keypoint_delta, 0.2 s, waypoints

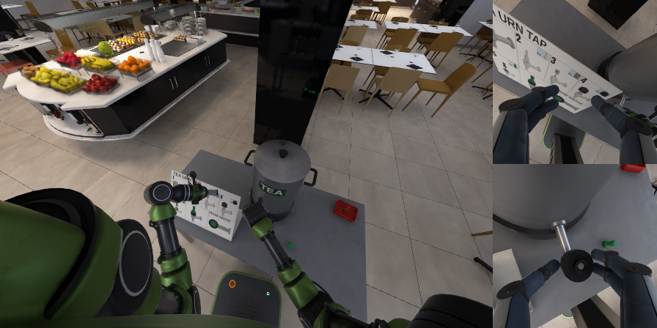R 77 821 300, 45 89 9, 76 -32 -57, 46, tips 0 -31 145, 12 32 147, -12 31 147. L -174 651 347, 15 90 41, 98 -19 5, 47, tips 0 33 145, 12 -32 147, -12 -32 147. Base. Camera 991, 0 78 63, 100 0 0

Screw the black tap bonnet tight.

R515500471454502521487499585i500500500m500500500 L500500500505499500496500499t500500501i500500500m500500500 B500500500
